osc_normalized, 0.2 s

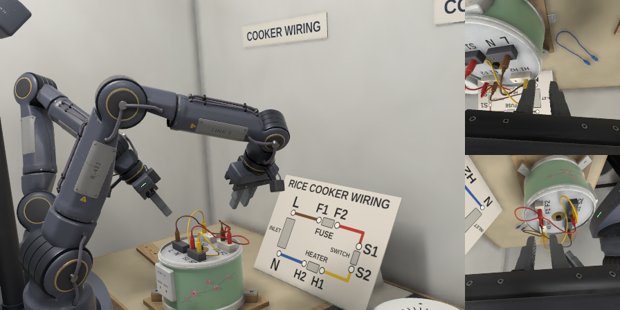R 483 -156 291, -11 59 -80, -98 -17 1, 20. L 364 69 240, 55 -6 -83, 10 99 -1, 21. Base. Camera 17 -1198 606, 40 90 -17, 91 -41 -7

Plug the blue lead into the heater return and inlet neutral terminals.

[0.008, -0.032, 0.018, 0.000, 0.000, 0.000, 0.63, 0.167, 0.197, -0.106, 0.001, 0.040, 0.096, 0.63, 0.000, 0.000, 0.000]
